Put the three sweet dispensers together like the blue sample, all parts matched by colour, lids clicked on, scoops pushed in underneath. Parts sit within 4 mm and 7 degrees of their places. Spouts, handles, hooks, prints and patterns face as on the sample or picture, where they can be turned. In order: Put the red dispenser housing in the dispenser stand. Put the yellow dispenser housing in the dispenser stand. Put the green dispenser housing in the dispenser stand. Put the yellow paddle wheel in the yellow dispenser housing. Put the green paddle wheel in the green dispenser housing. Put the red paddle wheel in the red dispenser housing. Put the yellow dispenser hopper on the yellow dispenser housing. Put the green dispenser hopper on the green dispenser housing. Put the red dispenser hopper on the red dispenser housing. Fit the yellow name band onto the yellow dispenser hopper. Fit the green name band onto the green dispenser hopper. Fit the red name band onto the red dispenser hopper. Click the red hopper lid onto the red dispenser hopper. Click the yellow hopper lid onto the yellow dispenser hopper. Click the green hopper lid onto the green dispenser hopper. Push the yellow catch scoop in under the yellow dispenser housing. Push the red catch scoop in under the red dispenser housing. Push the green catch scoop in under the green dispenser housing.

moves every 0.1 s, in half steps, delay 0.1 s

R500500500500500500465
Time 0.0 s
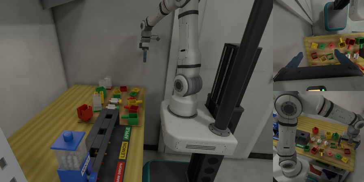C526 R518564515500600501492501400110e557473438

R488504490500496500500
R473512473500490500500
R454522454500484500500
R439530439500478500500
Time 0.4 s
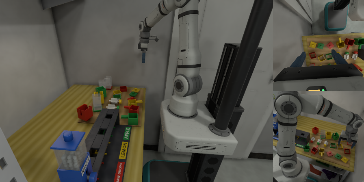C526 R515566511500600501497501400085e557472437

R429532432500474500500
R428534429500474500500
R428534429500474500500
R428534429499474502500
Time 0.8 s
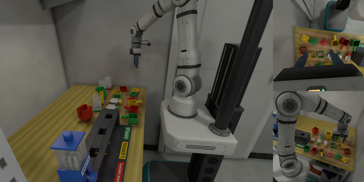C526 R500573497500600501515501401075e554472434

R428534429497474501500
R428536429497474501500
R428536429500474500500
R428534429500474500500
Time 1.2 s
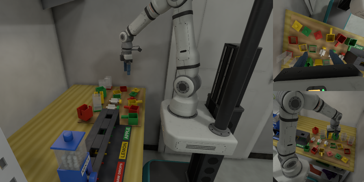C526 R484581482500600500534500406075e547473433

R428534429499474502500
R427534431497474501500
R428534429497474501500
R428536429500474500500
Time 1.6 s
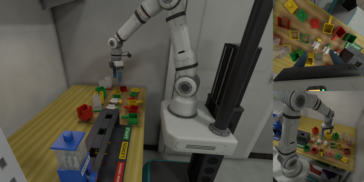C526 R467589465500600500553500415075e535477433

R428536429500474500500
R428534429499474502500
R427534431499474502500
R427534431499474502500
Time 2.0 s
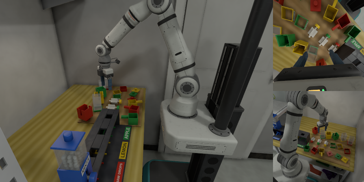C526 R454595452500600501567501425075e526480431

R428534429498474499500
R428534429498474499500
R429534432499474502500
R432534435499474502500
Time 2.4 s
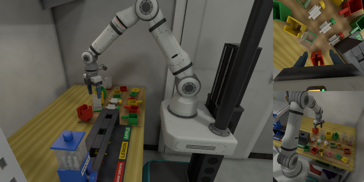C526 R438603437501600500580500440075e512487426

R442528444499478502500
R457520457500484500500
R476510476500492500500
R492504491
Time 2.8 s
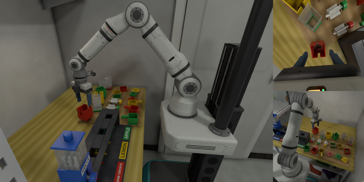C526 R427608426501600501588500452075e501495421

hold
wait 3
R500498500
hold
hold
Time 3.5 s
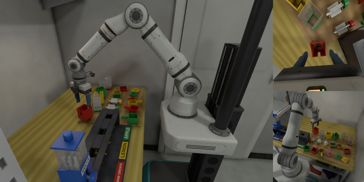C526 R427608426500600500588500452075e501495421

R502502501
R500516500500498500500
R500532500500496500500
R500540500
R500538500
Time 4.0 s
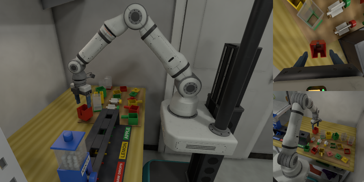C526 R427611426500600500588500453075e500496421

R500532500
R500530500499500502492
R500520500
R500510500
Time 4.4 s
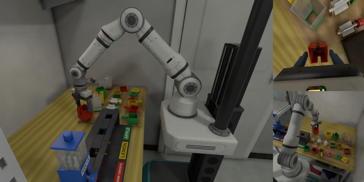C526 R427619426500600500589500453075e496500421

hold
R502500501500500500492
hold
R500500500500500500492
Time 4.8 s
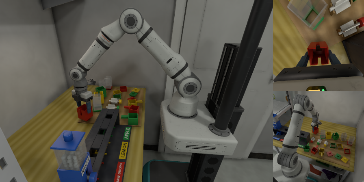C526 R427620426499600500589501453060e496500421

R500500500
hold
R500496500
R501472498
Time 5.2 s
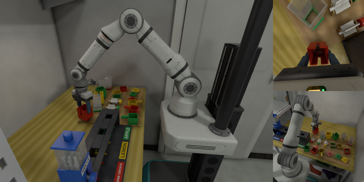C526 R427620426499600500589501453059e496500421

R502446494500502500500
R508420482500508500500
R515408465501514498500
R524412445501520498500
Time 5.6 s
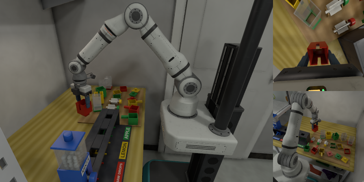C526 R428608424499600500587501450059e501495420

R532428430500528500500
R537448417498534499500
R539462410498536499500
R540472406500538500500
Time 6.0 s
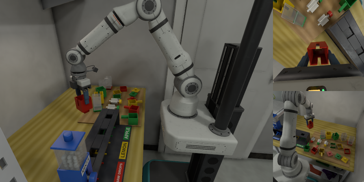C526 R434594408500600500574500433059e512487414

R543476404500538500500
R542478406500538500500
R540478406498538499500
R540478406498538499500
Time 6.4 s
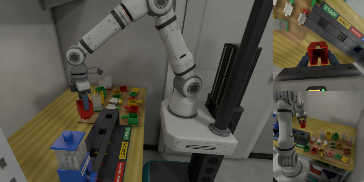C526 R443589388499600500553501415059e520483407

R540478406498538499500
R542478406501538498500
R542478406501538498500
R540480406500538500500
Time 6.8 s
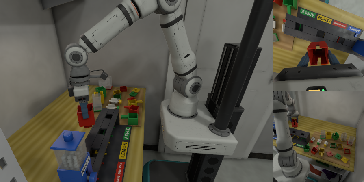C526 R452584368500600500527500404059e525481400

R540486408497538501500
R539500410498536499500
R537514417498532499500
R524530443500524500500
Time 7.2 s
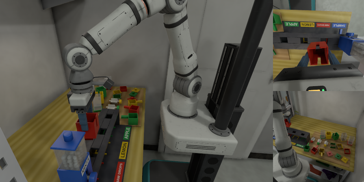C526 R460583348500600500501500400059e529481393

R513536471500512500500
R505526491
hold
hold
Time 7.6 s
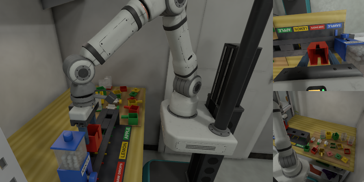C526 R463589342500600500492500400059e528483388

R499498502500502500500
hold
hold
R502514501
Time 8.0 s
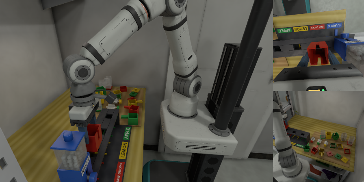C526 R463589342500600500492500400059e528483389

R504528501499498502500
R504530501
R501522503
R499520502
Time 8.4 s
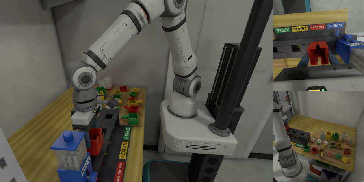C526 R463594343499600499492499400059e527483388

R500522500
R500522500
R500518500
R500510500
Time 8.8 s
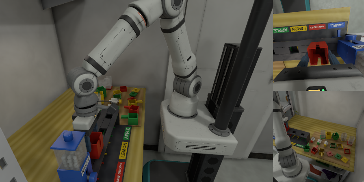C526 R463598343499600499492499400059e524485386

hold
hold
R500504500500500500515
hold
hold
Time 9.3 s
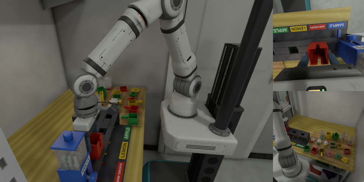C526 R463599343499600500492500400059e524485386

R500502500
hold
hold
hold
hold
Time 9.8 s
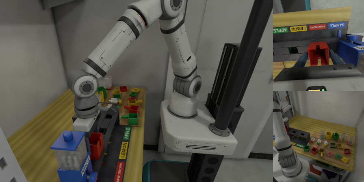C526 R463599343499600500492500400074e524485386

R500472500
R499444502
R498422514500504500500
R494422532500510500500
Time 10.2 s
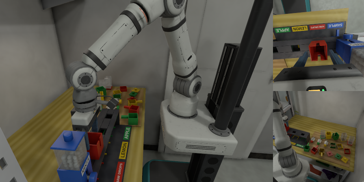C526 R463591343499600500492500400074e526484388

R487452563500518500500
R482490591500524500500
R480514605500528500500
R477518606500530500500
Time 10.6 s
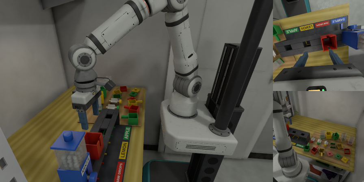C526 R459584361499600499475499403074e531479398

R479516607500530500500
R479516607501528498500
R479518607503528499500
R477518606502530501500
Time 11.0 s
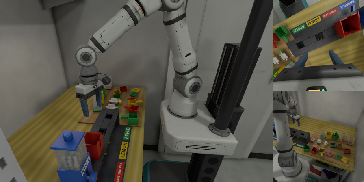C526 R456588381500600499458499409074e530478404

R477516606502530501500
R479516607500528500500
R477518606500528500500
R477518606502528501500
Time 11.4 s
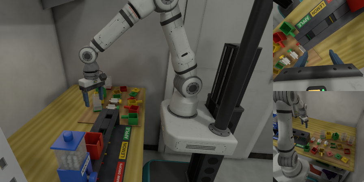C526 R451591403500600499439499421074e526479411

R479518607502530501500
R479516607502530501500
R477516606502528501500
R477516606502528501500
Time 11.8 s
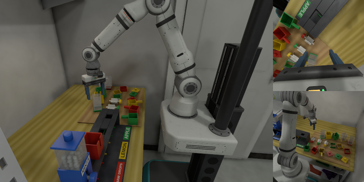C526 R446595426499600499424499436074e521481419

R480518605500528500500
R480518605500530500500
R477518606501530498500
R478520604503528499500
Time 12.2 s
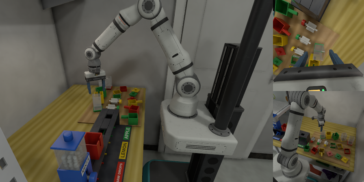C526 R441599451500600499410500456074e513487432

R479524600502528501500
R481528593502526501500
R487532569500518500500
R491532541500510500500
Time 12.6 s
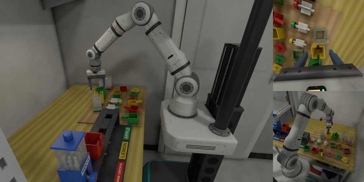C526 R437604469500600500404500471074e509492439

R497518516
R499506504502502501500
hold
hold
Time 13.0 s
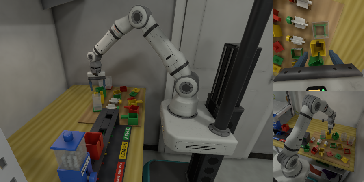C526 R437608472500600500403500475074e506495443

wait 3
R501498498
hold
hold
R500500500
hold
R500510500
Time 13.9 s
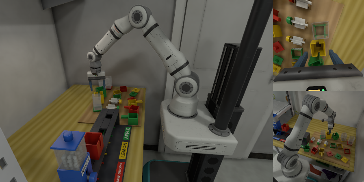C526 R437608472500600500403500475074e506495443

R502528501500498500500
R504540501
R504542501
R502536501
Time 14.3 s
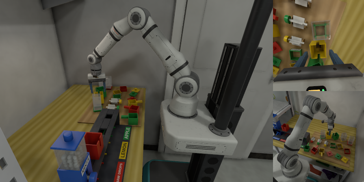C526 R437613472500600500404500474074e504497444

R501534498
R500526500500500500492
R500514500
R500506500499500502492
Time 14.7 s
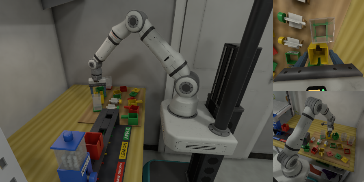C526 R437620472500600500404500474073e501500445

R500502500499500502492
R500500500500500500500
R500498500500500500492
hold
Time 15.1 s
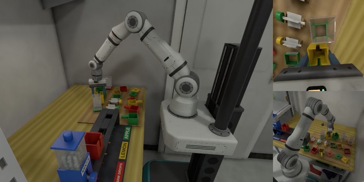C526 R437621472500600500404500474060e501501445

hold
hold
R500474500
R500446500
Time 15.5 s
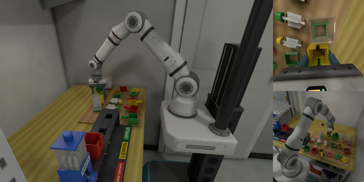C526 R437620472500600499404500474059e501501445

R502418501
R502402501
R501394496501498498500
R504396487501496498500
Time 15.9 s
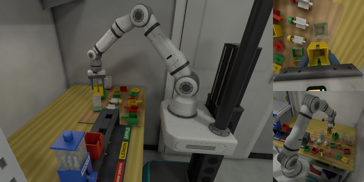C526 R437602472499600500404499474059e507494442

R511416459500486500500
R520440431500476500500
R526468410500468500500
R527490400500466500500
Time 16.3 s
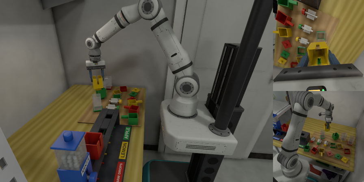C526 R440586462500600500408500462059e516486436

R529502396498464499500
R530504396498464499500
R530502398500464500500
R530502398500464500500
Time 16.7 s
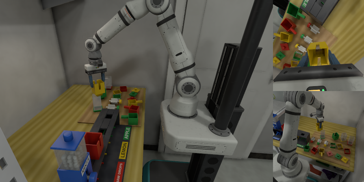C526 R446587440500600500421500439059e523481426

R530504396500464500500
R530504398498466499500
R530502398498466499500
R528502398498464499500
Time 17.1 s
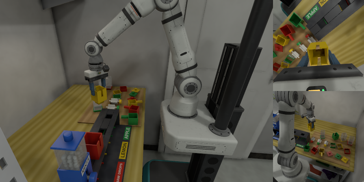C526 R452587418499600500439500420059e529478418

R529502396500464500500
R530502396500464500500
R530504398500464500500
R530504398498464499500
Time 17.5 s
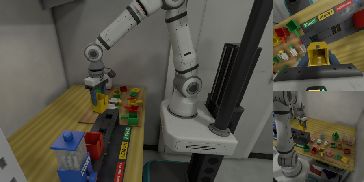C526 R459588396499600501463501407059e533476411

R527502400498466499500
R525502407500468500500
R521502427500474500500
R514502448498482499500
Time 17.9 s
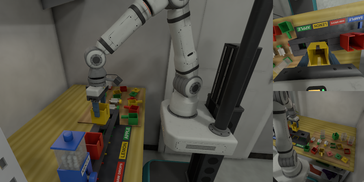C526 R464589376499600501486501401059e535476404

R508500473498492499500
hold
hold
hold
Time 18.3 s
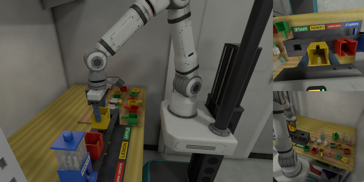C526 R466589371499600500492500400059e535477402

hold
hold
R499500502
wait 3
R498514499500498500500
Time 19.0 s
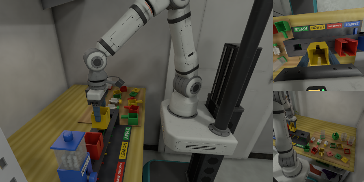C526 R466589371499600500492500400059e535477402

R498528499498498499500
R498532499
R500524500
R502522501
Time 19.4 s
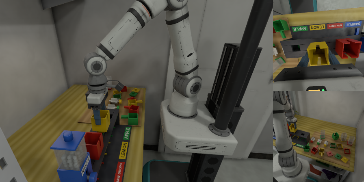C526 R465593371500600500493500400059e532478401

R500520500
R500520500
R500518500
R500512500
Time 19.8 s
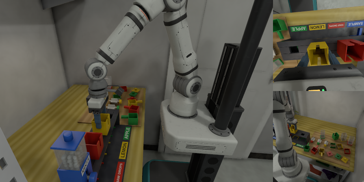C526 R465598371499600500493499400059e530479400

hold
hold
R502506501500500500515
hold
hold
